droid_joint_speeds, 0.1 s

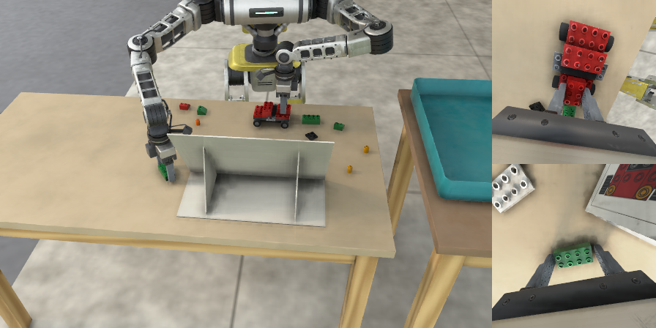R joints 79 42 -93 60 -92 77 -101, 553 -335 17, 0 0 -100, 87 50 0, 74. L joints 91 25 -105 127 -98 78 3, 287 53 61, 0 0 -100, -99 16 0, 30. Torso joints 299. Base. Camera 1615 -70 948, -76 -1 -65, 1 100 -3

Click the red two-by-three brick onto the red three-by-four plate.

[0.00, 0.00, 0.00, 0.01, 0.00, 0.00, 0.01, 0.32, 0.00, 0.00, 0.00, 0.01, 0.00, 0.00, 0.00, 0.81, 0.000, 0.000, 0.000, 0.00]
